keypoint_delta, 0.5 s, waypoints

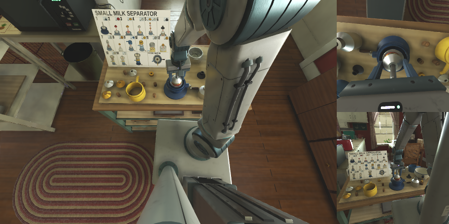R 46 548 412, 1 100 0, -99 1 -16, 56. Base. Head 3 69. Camera 678, 0 93 36, 100 0 0

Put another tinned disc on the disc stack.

R500500500513499501487499499
